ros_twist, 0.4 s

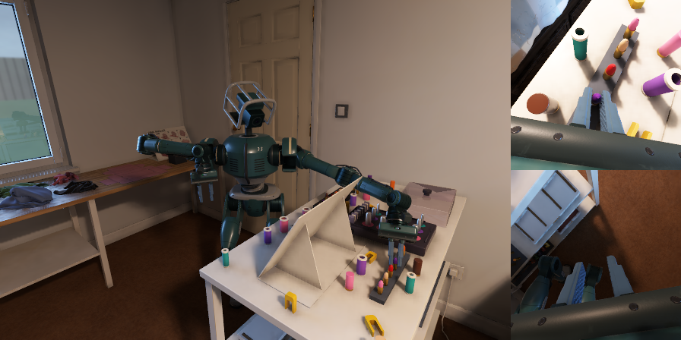R 376 -141 131, 19 8 -98, 41 -91 0, 33. L 642 556 39, 61 -17 -78, -29 -96 -2, 13. Base. Camera 1459 228 603, -95 -13 -30, -13 99 -3

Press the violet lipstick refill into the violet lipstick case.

right_twist: {linear: {x: 0.000, y: 0.000, z: 0.000}, angular: {x: 0.00, y: 0.00, z: 0.00}}
right_gripper: {position: 0.033}
left_twist: {linear: {x: -0.046, y: -0.006, z: 0.089}, angular: {x: 0.00, y: 0.00, z: -0.04}}
left_gripper: {position: 0.007}
cmd_vel: {linear: {x: 0.000, y: 0.000}, angular: {z: 0.000}}
